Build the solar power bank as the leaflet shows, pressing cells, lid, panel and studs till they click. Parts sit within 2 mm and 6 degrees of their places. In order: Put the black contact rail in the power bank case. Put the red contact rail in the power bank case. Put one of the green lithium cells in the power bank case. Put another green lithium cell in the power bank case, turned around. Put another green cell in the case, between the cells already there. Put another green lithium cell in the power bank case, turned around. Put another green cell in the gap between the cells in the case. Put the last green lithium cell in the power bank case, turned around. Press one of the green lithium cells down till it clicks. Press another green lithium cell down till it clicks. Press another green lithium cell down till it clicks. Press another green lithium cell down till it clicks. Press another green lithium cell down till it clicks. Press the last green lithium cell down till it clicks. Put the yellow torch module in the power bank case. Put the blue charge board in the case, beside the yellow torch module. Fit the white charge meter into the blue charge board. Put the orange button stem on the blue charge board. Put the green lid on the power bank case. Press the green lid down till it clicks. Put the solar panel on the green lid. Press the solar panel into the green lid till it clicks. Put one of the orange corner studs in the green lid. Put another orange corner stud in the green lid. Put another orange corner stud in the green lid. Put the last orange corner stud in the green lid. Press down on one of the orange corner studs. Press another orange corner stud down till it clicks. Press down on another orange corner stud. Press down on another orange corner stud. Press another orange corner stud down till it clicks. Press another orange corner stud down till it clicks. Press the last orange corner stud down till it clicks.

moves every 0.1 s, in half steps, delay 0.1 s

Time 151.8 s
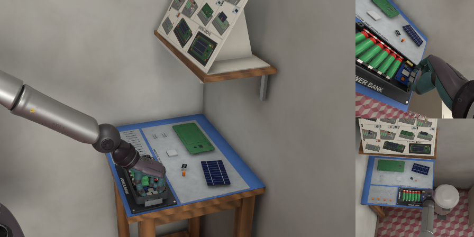C528 R484687485505600494595497532020t517523624i516570625m506545562r490543556l478541550e387585457

R501480498
R499474497
R499472497
R498476499m500499503r500499502l500499501
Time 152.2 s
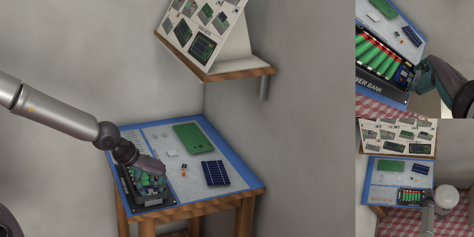C528 R485684485505600494595497532023t516521624i516572625m506545562r490543556l478541550e385584456

Rt500501500m500499505l500499503
R500492500m500500506r500498506l501497504
Rt499501500m500500506r500499504l501499505
Rt499500500m500500505r500497504
